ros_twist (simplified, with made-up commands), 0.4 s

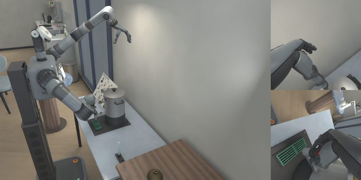R 379 14 157, 46 -1 -89, -33 92 -19, 35, tips 17 21 124, 26 73 125, 6 72 125, -13 40 63. L 631 -24 780, 0 0 -100, -100 0 0, 96, tips 17 13 122, 29 -106 123, 6 -107 125, -18 -107 121. Base. Camera 174 -1391 1115, 34 82 -46, 93 -38 2

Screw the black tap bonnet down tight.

right_twist: {linear: {x: 0.000, y: -0.005, z: 0.003}, angular: {x: 0.00, y: 0.00, z: 0.91}}
right_gripper: {position: 0.014}
right_thumb: {thumb_x: 0.003, thumb_y: 0.029, thumb_z: -0.007}
right_index: {index_x: -0.001, index_y: -0.016, index_z: -0.004}
right_middle: {middle_x: 0.000, middle_y: -0.011, middle_z: -0.005}
right_ring: {ring_x: 0.000, ring_y: 0.000, ring_z: -0.008}
left_twist: {linear: {x: 0.000, y: 0.000, z: 0.000}, angular: {x: 0.00, y: 0.00, z: 0.00}}
left_gripper: {position: 0.096}
left_thumb: {thumb_x: 0.000, thumb_y: 0.000, thumb_z: 0.000}
left_index: {index_x: 0.000, index_y: 0.000, index_z: 0.000}
left_middle: {middle_x: 0.000, middle_y: 0.000, middle_z: 0.000}
left_ring: {ring_x: 0.000, ring_y: 0.000, ring_z: 0.000}
cmd_vel: {linear: {x: 0.000, y: 0.000}, angular: {z: 0.000}}
